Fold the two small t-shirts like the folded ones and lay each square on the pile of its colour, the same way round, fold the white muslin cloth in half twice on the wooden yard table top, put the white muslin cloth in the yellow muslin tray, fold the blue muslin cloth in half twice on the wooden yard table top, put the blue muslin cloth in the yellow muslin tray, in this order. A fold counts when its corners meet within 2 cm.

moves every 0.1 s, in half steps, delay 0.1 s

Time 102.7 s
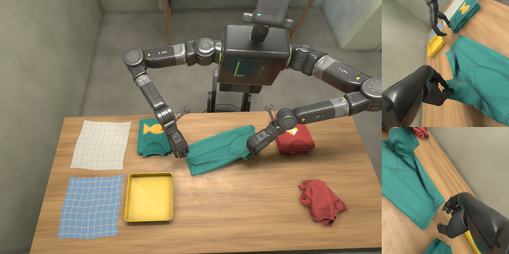C565 R491741337500600500552500415035t515522624i521572625m504572625r488572622l472575609e438683423 L576731331507597475596500528000t516460623i516445624m507455563r490457556l478458551e669655357

L502498502500500500500
hold
hold
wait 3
L502500510498500498500
L500500516493500497500
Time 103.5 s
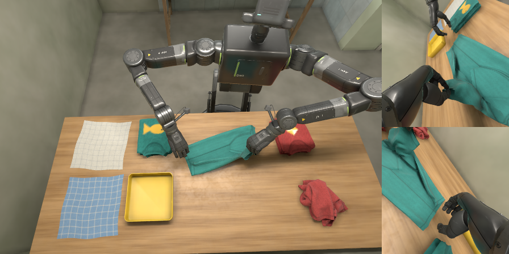C565 R491741337500600500552500415035t515522624i521572625m504572625r488572622l472575609e438683423 L576731331507597475596500529000t516460623i516445624m507455563r490457556l478458551e668655357

L496500519491500498500
L496502519491500498500e488500494
L497504521491500498500
L495504524489500498500
L494504526489500496500
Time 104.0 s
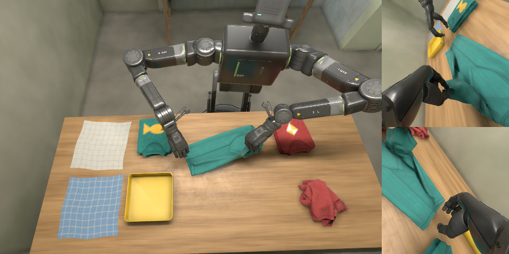C565 R491741337500600500552500415035t515522624i521572625m504572625r488572622l472575609e438683423 L575732335510594469596500529000t516460623i516445624m507455563r490457556l478458551e667655356

L494506526489500496500
L492508528487500497500
L493510532487500497500
L493512532487500495500
L493514532487500495500
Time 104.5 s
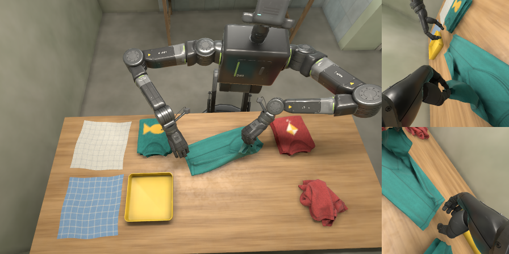C565 R491741337500600500552500415035t515522624i521572625m504572625r488572622l472575609e438683423 L573734342512590458596500529000t516460623i516445624m507455563r490457556l478458551e661659352

L491518533487500497500e452516478
L491522535487500497500
L491526535487500495500
L491528533489500496500
L493530530489500496500
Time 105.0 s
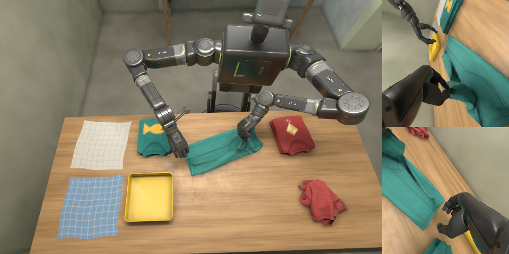C565 R491741337500600500552500415035t515522624i521572625m504572625r488572622l472575609e438683423 L570739350516584448596500529000t516460623i516445624m507455563r490457556l478458551e649665347

L494530530489500496500
L494530528489500496500
L493528524491500498500e457554493
L495528522491500498500e476566493
L498528519491500498500e483570498
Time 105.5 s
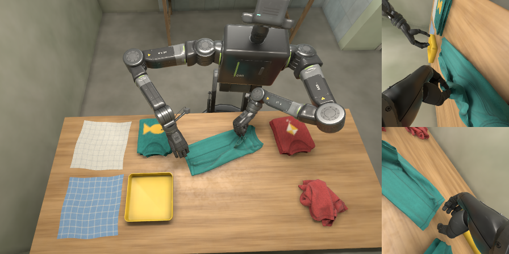C565 R491741337500600500552500415035t515522624i521572625m504572625r488572622l472575609e438683423 L568747357518578440596500529000t516460623i516445624m507455563r490457556l478458551e636676343

L498526517493500497500e485560499
L497524515493500497500e484552502
L499522513e487544505
L498518511496500499500e491540506
L498516511496500499500e493538506
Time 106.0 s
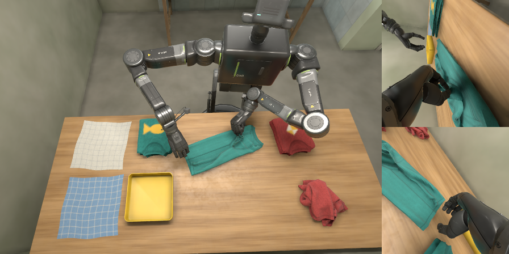C565 R491741337500600500552500415035t515522624i521572625m504572625r488572622l472575609e438683423 L567754361520574436596500529000t516460623i516445624m507455563r490457556l478458551e632692344

L500516510e495536507
L500516508496500501500e499534506
L501514504e501530506
L501508504e501518504
hold
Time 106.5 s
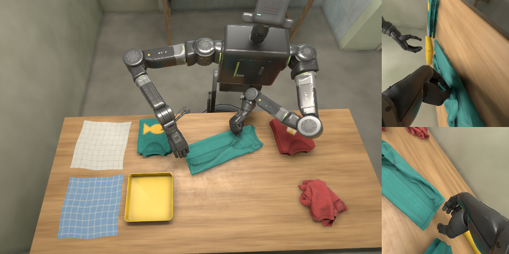C565 R491741337500600500552500415035t515522624i521572625m504572625r488572622l472575609e438683423 L566758363520572433596500529000t516460623i516445624m507455563r490457556l478458551e631701346

hold
hold
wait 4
Le505508503
Le509516504
Lt500498500i500503500m500500502r500501502l500501501e510520506
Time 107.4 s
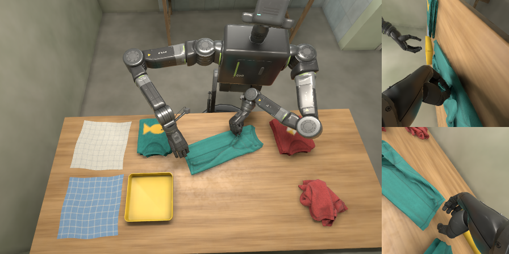C565 R491741337500600500552500415035t515522624i521572625m504572625r488572622l472575609e438683423 L566759363520572434596500529000t516460623i516445624m507455563r490457556l478458551e632702346

L502500502t499505501i499496501m500501507r500502506l501502505e510520506
Lt499509502i499493502m500500507r500501506l500501505e510518506
Lt500510501i499492501m500501505r500501504l500501504e508516506
Lt500506501i499496501m500500502r500500502
Lm499500502r500500502l500500502
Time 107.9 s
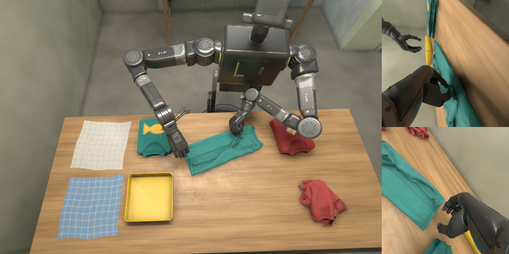C565 R491741337500600500552500415035t515522624i521572625m504572625r488572622l472575609e438683423 L566759363520572434596500529005t515467624i515438625m507456570r490459562l478460556e635707347

Lm499500502r500500502
Lt500502500i500498500m500500502r500500502l501500502
L500500502m500500502r500500502e503510505
Lt500502500i500498500m500500502e508516506
Lr500501501l500501501
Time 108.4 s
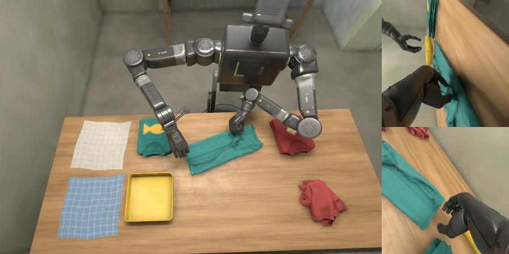C565 R491741337500600500552499415035t515522624i521572625m504572625r488572622l472575609e438683423 L566759364520572434596500529010t515471624i515435626m506456573r490459565l479460559e635708348

Lt500502500i500498500
Lt500503500i500497500e503510503
L502498502e506516507
Le503512505
hold
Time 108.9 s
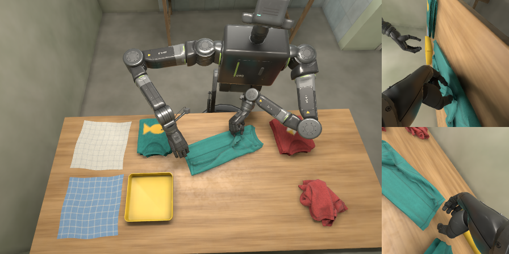C565 R491741337500600500552500415035t515522624i521572625m504572625r488572622l472575609e438683423 L566759364520572434596500529015t515474625i515432626m506456574r490460566l478461560e637711349

hold
Lt500502500i499498500
L500498502
Li500498500
L501498504t500503500i500497500
L501500504t500502500i500498500
L499500504t501503500i500497500e499512506
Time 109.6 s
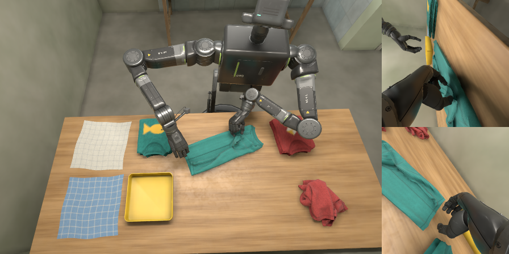C565 R491741337500600500552500415035t515522624i521572625m504572625r488572622l472575609e438683423 L566759364520572434596500529019t515477624i515430626m506456574r490460566l478461560e637711349

L499498506e502516508
L502494508502500500500t500502500e501512506
L501490512504500501500t500502500i500499500
L499482515509500502500
L497476515511500504500
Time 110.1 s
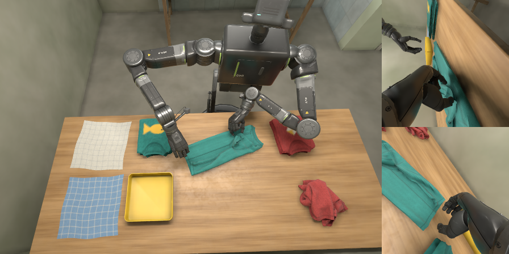C565 R491741337500600500552500415035t515522624i521572625m504572625r488572622l472575609e438683423 L566758366520573435596500529023t515480624i515427626m506456574r490460566l478461560e637714350

L498472509513500503500
L496468501515500505500
L493458485522500507500
L489446472529500510500e542456488
L486438458535500511500e551444491
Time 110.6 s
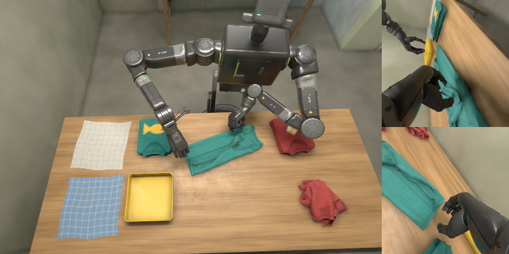C565 R491741337500600500552500415035t515522624i521572625m504572625r488572622l472575609e438683423 L564751367517582446596500529024t515481624i515426626m506456574r490460566l478461560e640711350

L483438451535500511500
L482444447533500511500
L482458447529500510500
L480474447523500509500
L480486447518500508500
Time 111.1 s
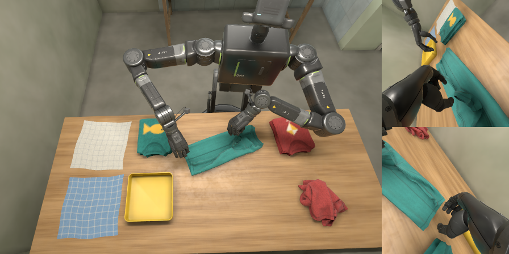C565 R491741337500600500552500415035t515522624i521572625m504572625r488572622l472575609e438683423 L559737356509596473596499529024t515481624i515426626m506456574r490460566l478461560e651699348

L482492447516500507500
L482492447513500505500
L479492445511500504500
L480494447511500504500
L480496447509500504500e484492493
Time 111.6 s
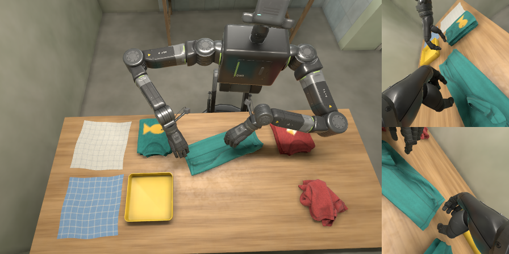C565 R491741337500600500552500415035t515522624i521572625m504572625r488572622l472575609e438683423 L553735342504599487596500529024t515481624i515426626m506456574r490460566l478461560e651698348

L480496447509500504500
L480494447507500505500
L480494447507500503500
L480496447505500503500
L481496451505500503500
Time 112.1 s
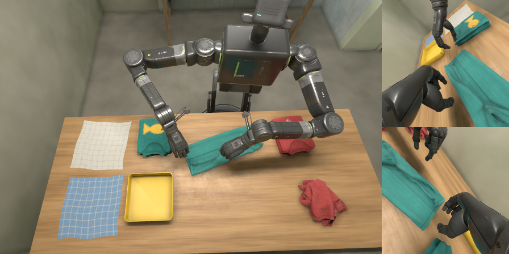C565 R491741337500600500552500415035t515522624i521572625m504572625r488572622l472575609e438683423 L546734327502600496596500529024t515481624i515426626m506456574r490460566l478461560e646697346

L481498451
L481496453502500502500
L481496453502500502500
L483496453
L483498453
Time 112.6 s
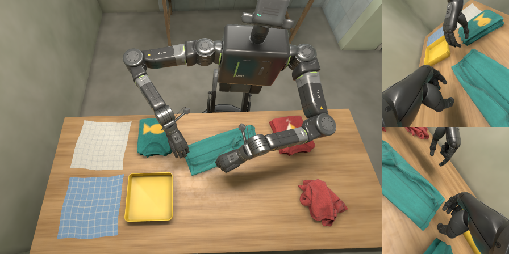C565 R491741337500600500552500415035t515522624i521572625m504572625r488572622l472575609e438683423 L540734314500600500596500528024t515481624i515426626m506456574r490460566l478461560e637696345

L484498458500500502500
L490498476
hold
hold
hold
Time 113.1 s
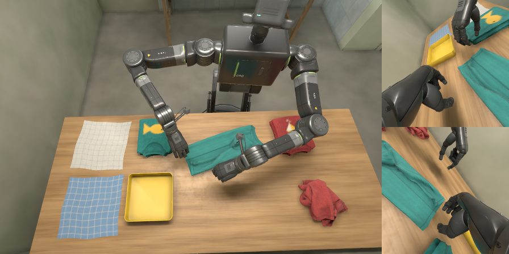C565 R491741337500600500552500415035t515522624i521572625m504572625r488572622l472575609e438683423 L537734306500600500596500528024t515481624i515426626m506456574r490460566l478461560e630696344

L502498502
hold
B498496501
B492486503
B483474506
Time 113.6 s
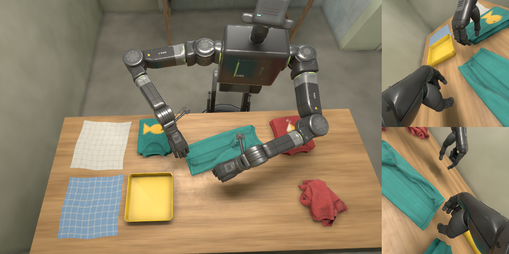C565 R490741337500600500553500415035t515522624i521572625m504572625r488572622l472575609e437683423 L537734306499600500596500529024t515481624i515426626m506456574r490460566l478461560e630696345

B476463508
B472455510
B471451510
B471452510
B475459509
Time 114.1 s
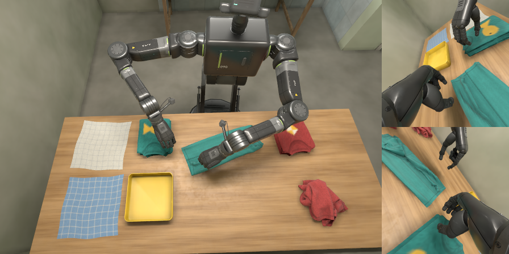C565 R472741350500600499555499417035t515522624i521572625m504572625r488572622l472575609e419683434 L519733321500600500595500532024t515481624i515426626m506456574r490460566l478461560e613696361

B481469507
B488480505
hold
hold
hold
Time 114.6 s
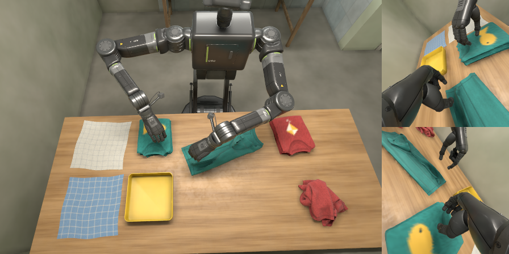C565 R463741357500600499557499418035t515522624i521572625m504572625r488572622l472575609e405683439 L510733328500600500594500534024t515481624i515426626m506456574r490460566l478461560e602696372

hold
hold
hold
hold
hold
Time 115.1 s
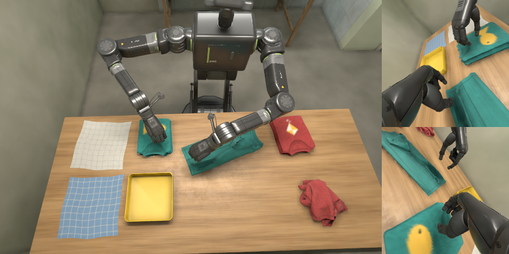C565 R463741356500600500557499418035t515522624i521572625m504572625r488572622l472575609e406683440 L510734328500600500594500533024t515481624i515426626m506456574r490460566l478461560e601696371

hold
hold
hold
Rt500498501i500502501m500499499
Rt500490502i499512502m500487492r500492496l501497499
Rt500478501i497523501m501476475r501477483l504481494
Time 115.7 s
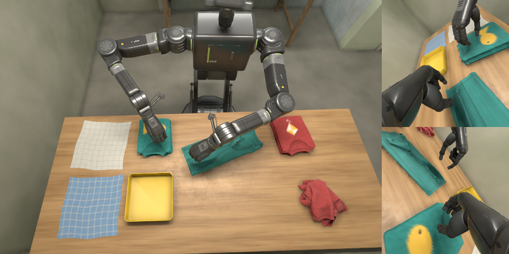C565 R463741356500600500557500418037t515520625i521574626m504571624r488572622l472575609e406683440 L511734327500600500594500534024t515481624i515426626m506456574r490460566l478461560e602696371

Rt500473499i495525499m502477462r502469462l506468478
Rt500476497i495521496m502486464r502479456l506469458
Ri497511497r501491466l501485461
Rm500499489r501500482l501497477
Rm500500494l500501491
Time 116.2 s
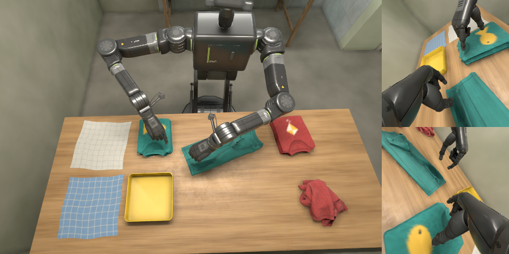C565 R463741356500600500557500418071t515489623i515605624m506543579r490540571l478539566e406683440 L511734327500600500594500534024t515481624i515426626m506456574r490460566l478461560e602696371

Rt500502501i500499501l501500496
R508498497502502498500i500497501r500500499l501500498 L502498498500494500500
R515498491503504495500t500501500i500499500 L501502494498486500500t500499500
R520498486503504493500t500504501i500496501l500500499 L498504490498480500500
R522498486503504493500t500506502i500491502m500500499r500500499 L498504490500478500500
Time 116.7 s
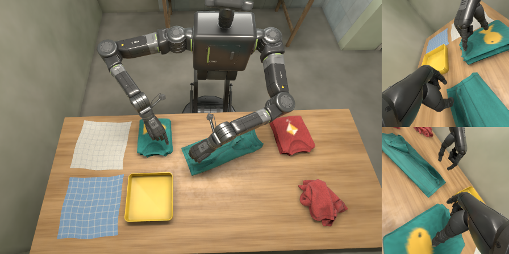C565 R465741355503600501555500417069t515489623i515603624m506544575r490540566l479539560e406683438 L510734326500600499592500540024t515480624i515426626m506456574r490460566l478461560e602696371

R522498486505504493500t500502501i500496501m500500499r499500500 L498502490498478500500
R520498486505504493500t500504500i500497500m500499500 L498502490498480500500t500499500i500501500
R520498484503504493500i500497500m500500501 L498504490498480500500
R522498484503504493500t500504500i500496500 L498504490498478500500
R524500486505506493500t500504500i500496500r501500500 L498506490498476500500
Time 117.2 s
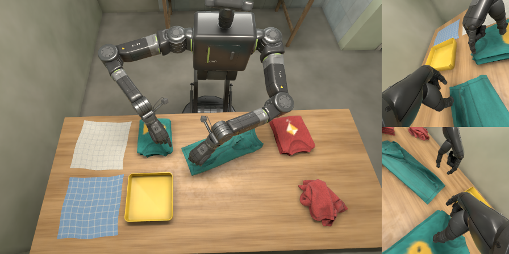C565 R470741350509599505552499415058t515496625i515595626m506543574r489540566l479539559e407685432 L510736323500600499582501557022t515479624i515427626m506456574r490460566l478461560e600696371

R522500484505506493500t500504500i500496500 L498506490498476500500t500499500i500501500
R522500484503504491500t500504500i500496500 L498506488498476498500
R524500484503504491500t500504500i500496500 L498506488498476498500
R524500486505506491500t500504500i500496500 L498508490498474500500
R524500486505506491500t500504500i500496500 L498508490500474500500t500499500i500501500
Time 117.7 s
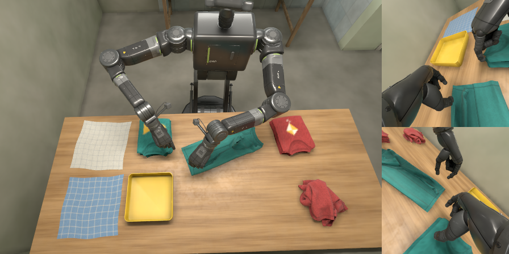C565 R476742346517598508548499412049t515502625i515589626m506544575r490540566l479539559e410686426 L508738319501600497567501574021t515478624i515428626m506456574r490460566l478461560e597696371

R522502486503506491500t500509500i500496500 L498508490500474498500
R524502486503504491500t500504500i500496500 L496510490498474498500i500501500e476494500
R522502486505504491500t500508500i500496500 L496512490498474498500
R522502488505504491500t500503500i500496500 L496510490498474498500i499501500
R523504490503504491500i500496500 L497510494498474498500t499499500
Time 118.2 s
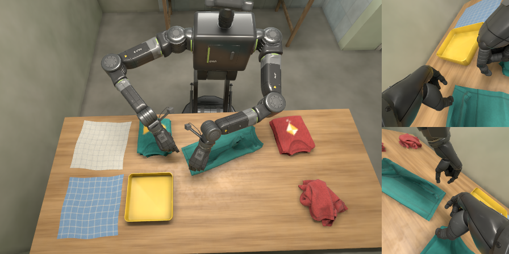C565 R482743342525596511544499410037t515511625i515582626m506544575r490540566l479539559e412688421 L507742316503600497548501588020t516478624i515429626m506456574r490460566l478461560e592696371

R521504492503504491500t500502500i500495500 L497512494498474498500e472496503
R519504495505504491500t500503500i500495500 L497512496500474500500e472494503
R518504497505504491500i500495500 L497512496500476498500e470498505
R516506499503504491500t500504500i500496500 L498512500498478498500e468502503
R516508501503504491500t500504500i499496500 L496516503498478498500
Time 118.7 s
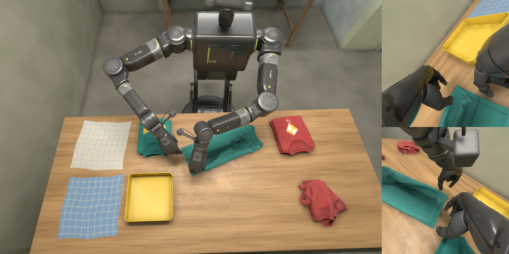C565 R487745340534593514541499409030t515515625i515575626m506544575r490540566l479539559e414690417 L506745315505600497526501597019t515477624i515429626m506456574r490460566l478461560e585695372

R517510503503502491500t500504500 L496516503500476498500
R517514503503502491500t500504499i500495499m500500499 L496516503500476498500
R515518504503502493500t501512498i502487497m500500497r500500498l500501498 L496516503500476498500
R513522504503502493500t500503500i500499500m500500499r499500500l501500500 L496518503500478498500
R512522502503502493500t500502500i500499500 L496518503500480498500
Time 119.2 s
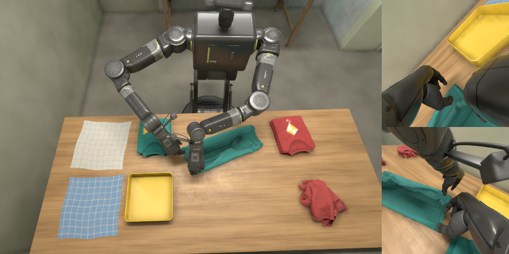C565 R491749340541590515539498408015t515525624i516565624m506544573r490540565l479539558e415692416 L505750315507600498505502600019t515477624i515429626m506456574r490460566l478461560e577697374

R511522502503502493500t499497501i499505501m500500502r500500501l500500501e505510495 L496518503500482498500
R511522504503502493500t500499500e504510497 L499516504500484498500
R509520505501502496500e504508497 L499514504500488498500
R507520503501502496500 L501514504500490498500
R504516501 L500512502
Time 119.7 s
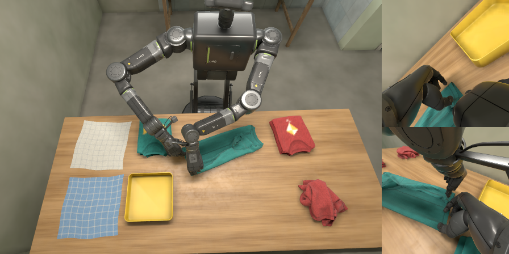C565 R493755340546587517537498407019t515523624i515570625m506544574r490540566l478539559e416695415 L504755315509600499491502600019t515477624i515429626m506456574r490460566l478461560e569699377

R505514503 L500512502500496500500
R504510501 L500510502
R502510502 L503508504
R502510502 L502508502
R502508502 L502508502
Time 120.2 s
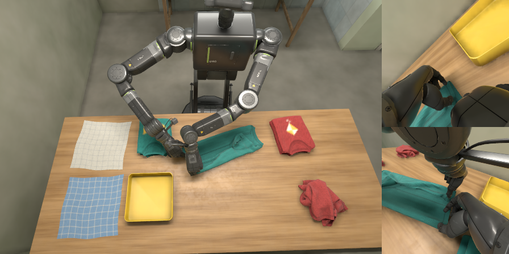C565 R493759340547587517537498407019t515523624i515570625m506544574r490540566l478539559e417697415 L504759315509600500488502599019t515477624i515429626m506456574r490460566l478461560e566701379

R502506502 L502508502
R502506502 L502506502
R503506504 L503504504
R501506504 L503504504
R500504502 L502504502
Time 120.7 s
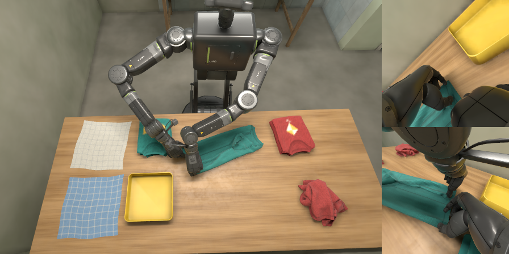C565 R494762340547587517537498407019t515523624i515570625m506544574r490540566l479539559e417698415 L504761315509600500488502599019t515477624i515429626m506456574r490460566l478461560e566702379

R502504502 L502504502i500501499
R502504502 L500504502
L502504502
Ri500501500
Lt501500500
